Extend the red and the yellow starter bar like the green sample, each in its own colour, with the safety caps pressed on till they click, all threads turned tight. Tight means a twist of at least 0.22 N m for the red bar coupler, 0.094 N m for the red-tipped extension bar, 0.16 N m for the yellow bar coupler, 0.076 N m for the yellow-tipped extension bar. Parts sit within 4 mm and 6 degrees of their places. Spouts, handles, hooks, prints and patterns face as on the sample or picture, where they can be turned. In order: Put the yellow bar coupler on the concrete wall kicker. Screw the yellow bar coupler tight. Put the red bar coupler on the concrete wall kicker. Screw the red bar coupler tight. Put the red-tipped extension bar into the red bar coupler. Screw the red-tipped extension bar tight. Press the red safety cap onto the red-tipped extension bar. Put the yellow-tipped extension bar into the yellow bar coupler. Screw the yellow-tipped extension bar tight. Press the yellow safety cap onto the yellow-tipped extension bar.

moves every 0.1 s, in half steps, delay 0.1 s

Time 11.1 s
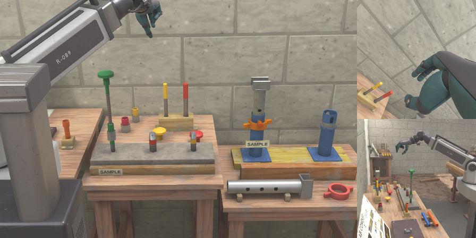C525 R470581603525590536500463593040t515520622i524575623m506575623r491531578l482532571e446555542

R458550562508526509500
R455556569509528510500
R454560573511530510500
R456564574511530510500
R458566572511530512500
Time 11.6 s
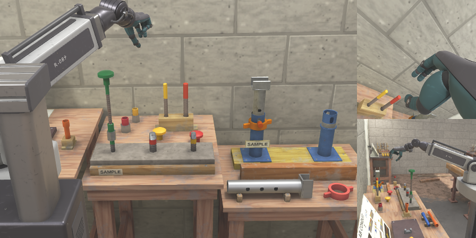C525 R459594619525590536525458587040t515520622i524575623m506575623r491531578l482532571e431568555

R462568574510528514500
R467570573508528513500
R469572572506528515500
R472574571503528516500
R476578570500526517500
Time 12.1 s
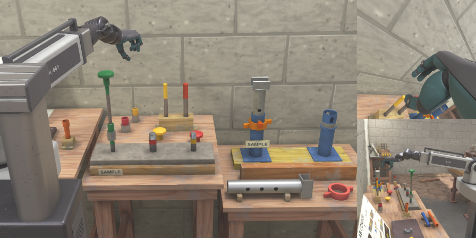C525 R449613638524590537552456574040t515520622i524575623m506575623r491531578l482532571e418583574

R480580569496526518500
R483580568494526517500
R487582568490526516500
R493584565488526517500
R496586560485524518500
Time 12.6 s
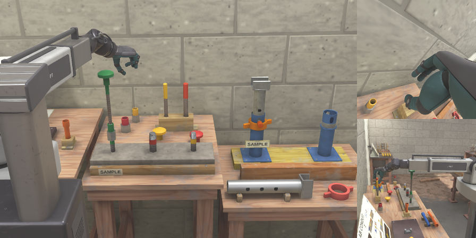C525 R444634655517594528574468560040t515520622i524575623m506575623r491531578l482532571e411596598

R500586555483522518500
R507588549482522515500
R510588546480522514500
R511584536480520514500
R511574525483516513500
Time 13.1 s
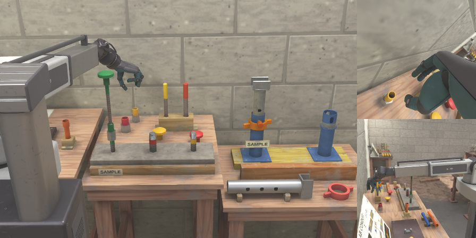C525 R444660670506599509589491544040t515520622i524575623m506575623r491531578l482532571e414612628

R510558514489512509500
R506542508492508506500
R503522503495506502500
R499508502497502501500
R500500500
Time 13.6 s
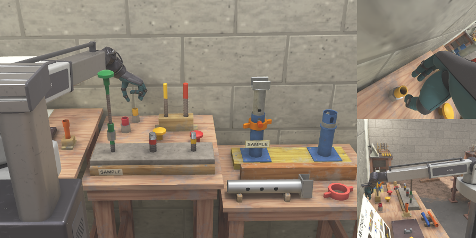C525 R446672673500600500593500536040t515520622i524575623m506575623r491531578l482532571e416619635

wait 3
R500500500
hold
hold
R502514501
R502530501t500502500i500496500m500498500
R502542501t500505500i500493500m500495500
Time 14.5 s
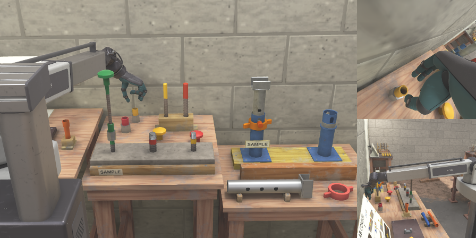C525 R446673672500600500593500536040t515520622i524575623m506575623r491531578l482532571e416620635

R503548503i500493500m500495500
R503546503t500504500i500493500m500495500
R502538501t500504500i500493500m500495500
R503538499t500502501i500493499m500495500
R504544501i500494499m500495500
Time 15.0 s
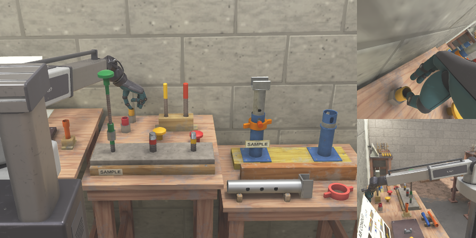C525 R446681673499600500593501536025t515526621i524565623m506568623r491531578l482532571e416627636

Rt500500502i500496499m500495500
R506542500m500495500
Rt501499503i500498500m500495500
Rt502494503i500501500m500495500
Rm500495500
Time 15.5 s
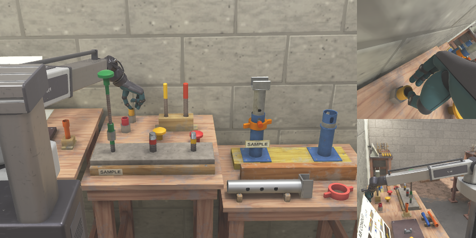C525 R445682673498600499593502536017t513527619i524558622m506560623r491531578l482532571e417628637

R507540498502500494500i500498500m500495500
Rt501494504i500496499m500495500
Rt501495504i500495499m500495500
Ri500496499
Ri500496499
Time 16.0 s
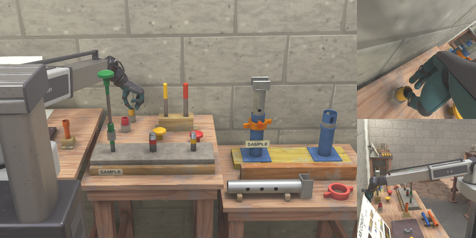C525 R446682673498600500593502536014t514525618i524556621m506553623r491531578l482532571e417628637

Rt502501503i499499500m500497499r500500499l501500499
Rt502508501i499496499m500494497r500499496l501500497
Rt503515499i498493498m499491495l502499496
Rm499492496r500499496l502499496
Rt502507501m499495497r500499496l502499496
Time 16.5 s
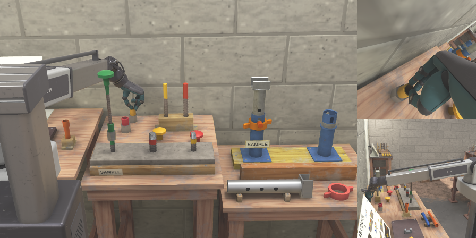C525 R446682673498600500593502536004t514531617i523551620m506548622r492530576l482532568e417628637

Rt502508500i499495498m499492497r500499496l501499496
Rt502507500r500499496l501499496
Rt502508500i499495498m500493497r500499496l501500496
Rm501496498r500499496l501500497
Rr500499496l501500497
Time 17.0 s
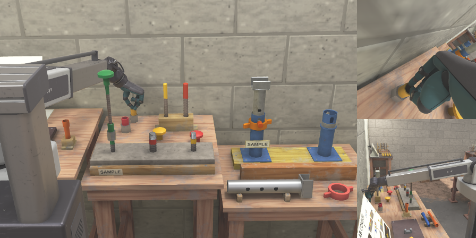C525 R446682673500600500593500536000t515536617i523550620m505544621r492529570l483530561e417628636

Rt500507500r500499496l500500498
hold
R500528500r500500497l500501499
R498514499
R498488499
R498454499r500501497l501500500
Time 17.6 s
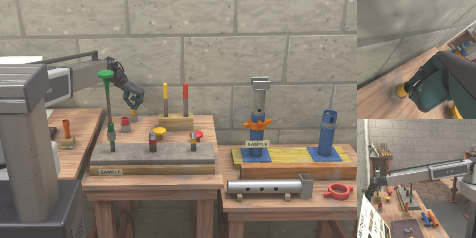C525 R446682673500600500593500536000t517538617i524551620m507545621r492528566l483531557e417628636

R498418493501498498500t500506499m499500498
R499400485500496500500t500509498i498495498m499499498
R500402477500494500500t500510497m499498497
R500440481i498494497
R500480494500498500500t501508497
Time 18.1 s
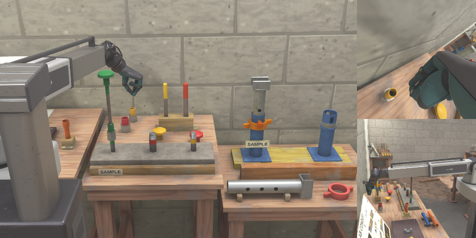C525 R446663670500600500592500539000t516540618i522549619m506545620r492529564l483531557e416611632

Ri499493497
R500500500t499496504i502508502m501510503r499503513l499502514
R497510503t499493504i501512503m501516503
R495524509500498500500t499489503i502513503m501517502r499502511
R492542516500494500500t499488501i500513502m500515501r499501503l500500504
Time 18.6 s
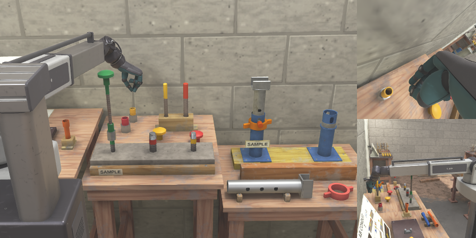C525 R445661669500600500592500540006t515537621i524558622m506556622r492531576l482532568e416610631

R488554521500492500500t500488500i500511501m500513500l500500502
R489552520500494500500t500489500i499511500m500512500
R492542516500496500500t500492500
R497524509
hold
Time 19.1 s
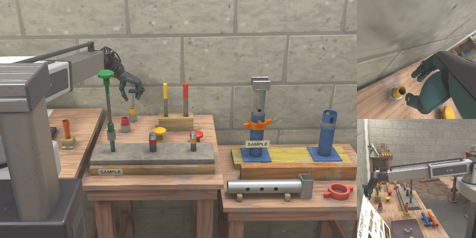C525 R443672674500600500590500544037t515522622i524573623m506574623r491532578l482532570e415619634

R500502500i500501500
hold
hold
R502510501
R503522499t500501500
R504536499t500504500i500497500m500496500
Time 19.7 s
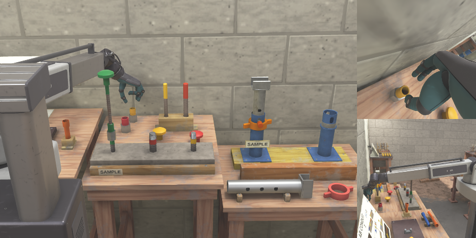C525 R443675674500600500590500544040t515520622i523575623m506575623r491532578l482532570e414622634

R504544499t500505500i500496500
R502544501i500496500m500496500
R500538500t500504500i500496500m500496500
R500528500t500503500i500496500m500496500
R500520500t500504500i500496500m500496500
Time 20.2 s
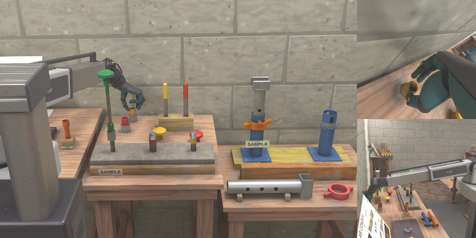C525 R443684674500600500590500544031t515525622i523571623m506570623r491532578l482532570e415629635

R500512500t500504500i500496500m500496500
Rt500504500i500496500m500496500
Rt500504500i500496500m500496500
Rt500499500i500496500m500501500
Rt500505498i500498499m500498499l501500500
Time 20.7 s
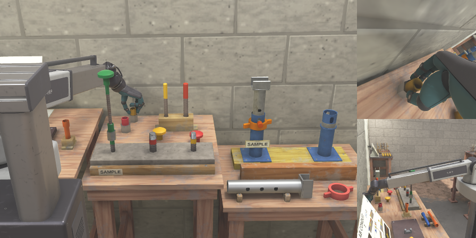C525 R443687674500600500590500544021t515529622i524565623m506565623r491532578l482532570e415632635

Rt501513496i499495499m500494498r501499496l501500497
Rt502517494i499494498m499492497l502499496
Rt502513496m499494498r500499496
Rt502514496i499493498m500493498r500499496l502499496
Rr500499496l501499496
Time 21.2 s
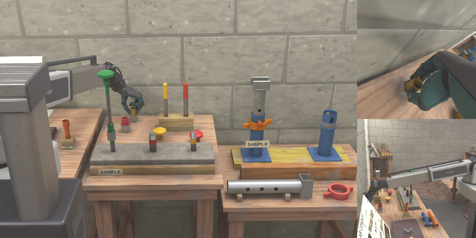C525 R443687674500600500590500544019t515531621i524564623m506564622r492531575l483531566e415632635

Ri499492498m500492497r500499496l501499496
R502492501t502515495r500499496l501499496
R502482501r500499496l501500497
R500460500t502517494i498491498m500491497r500499496
R499436497500498500500t502519493i498490498m500490496r500499496l500501498
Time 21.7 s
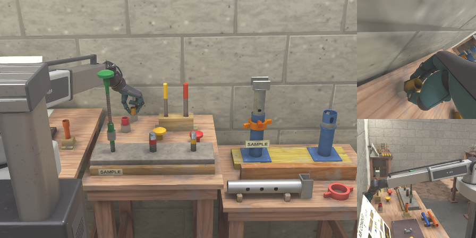C525 R443685674500600500590500544018t515531622i524564623m506564623r492529570l484530561e415631635

R498414493r500499496
R498400489500496500500r500500496l500501499
R499394478499494502500l500501499
R501396466499494502500
R506404451500492500500r500500497
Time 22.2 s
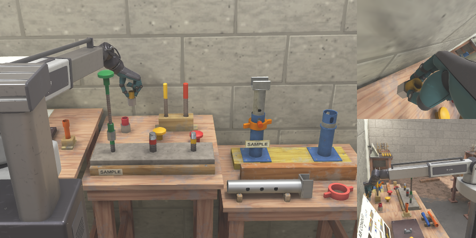C525 R443661670499600500588500547018t515531622i523564623m507564623r492529566l483531557e415606628

R512414439500490500500
R523428426500488500500
R535442415500486500500
R544460409498486499500
R550472409498484499500
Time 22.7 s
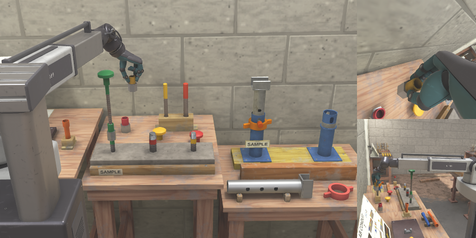C525 R447642654500600501583500555018t515531622i523564623m507564623r492529564l483531557e420593611

R556484411499482502500
R560490411499480502500
R564496412500480500500
R565500414500478500500
R566506417498476499500
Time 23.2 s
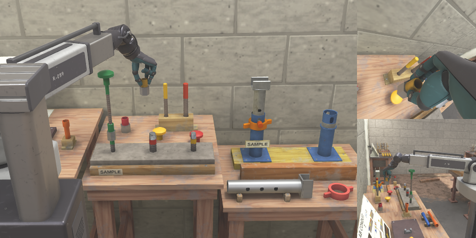C525 R462638629500600500573500569018t515531622i523564623m507564623r492529564l483531557e435589585

R566510419498474499500
R567512421500474500500
R569512422500472500500
R570514425500470500500
R570516427498470499500
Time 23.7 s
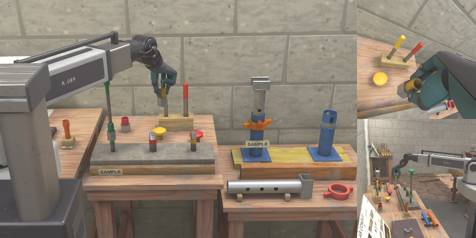C525 R480641608500600500555500584018t515531622i523564623m507564623r492529564l483531557e453592563

R568516430498470499500
R568518432500468500500
R563518439500470500500
R556516447498472499500
R543512460498478499500
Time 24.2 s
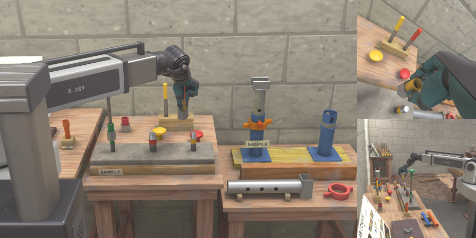C525 R500646588500600500527500596018t515531622i523564623m507564623r492529564l483531557e478596544

R531508472500484500500
R517504487500490500500
R506502496
hold
hold
